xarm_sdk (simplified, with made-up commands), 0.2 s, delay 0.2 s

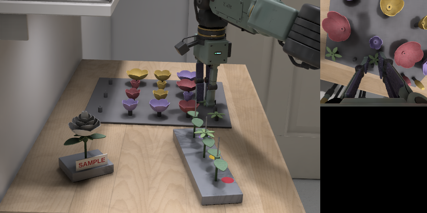R 594 -66 876, 0 0 -100, 34 -94 0, 24. Base. Camera 702 1134 1327, 0 -93 -37, -100 -1 3
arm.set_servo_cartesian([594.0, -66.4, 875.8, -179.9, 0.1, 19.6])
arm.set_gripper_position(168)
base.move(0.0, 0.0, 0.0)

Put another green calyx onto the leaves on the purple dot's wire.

arm.set_servo_cartesian([595.1, -59.3, 925.8, -179.9, 0.1, 19.6])
arm.set_gripper_position(158)
base.move(-0.1, 0.1, 0.0)
